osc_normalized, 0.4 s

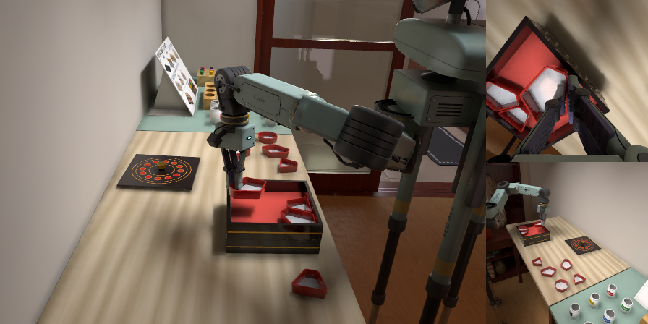R 614 20 126, -6 7 -100, 74 -67 -9, 2. Base. Camera 650 952 621, -5 -90 -43, -100 3 4

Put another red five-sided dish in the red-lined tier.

[-0.563, -0.247, -0.015, 0.001, 0.000, 0.465, 1.00, 0.000, 0.000, 0.000]
